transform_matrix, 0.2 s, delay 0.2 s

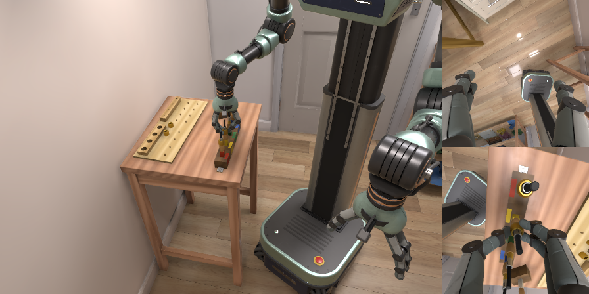R 288 -286 109, 2 -2 -100, 69 -72 3, 10, tips 0 -14 145, 12 14 147, -12 12 146. L 524 335 253, 0 0 -100, 0 -100 0, 126, tips 0 75 145, 12 -74 147, -12 -74 147. Base. Camera 972 410 850, -52 -56 -65, -69 72 -6
right matrix: 0.724 0.690 0.024 0.288 0.690 -0.723 -0.024 -0.286 0.001 0.034 -0.999 0.109; gripper: 0.010; thumb: 0.000 -0.014 0.145; index: 0.012 0.014 0.147; middle: -0.012 0.012 0.146
left matrix: 1.000 0.000 -0.002 0.524 0.000 -1.000 -0.001 0.335 -0.002 0.001 -1.000 0.253; gripper: 0.126; thumb: 0.000 0.075 0.145; index: 0.012 -0.074 0.147; middle: -0.012 -0.074 0.147
base: 0.000 0.000 0.000

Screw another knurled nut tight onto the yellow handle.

right matrix: 0.986 -0.164 -0.007 0.289 -0.165 -0.986 -0.034 -0.284 -0.001 0.034 -0.999 0.109; gripper: 0.000; thumb: 0.000 0.015 0.128; index: 0.012 -0.011 0.135; middle: -0.012 -0.008 0.135
left matrix: 1.000 0.000 -0.001 0.524 0.000 -1.000 -0.001 0.335 -0.001 0.001 -1.000 0.253
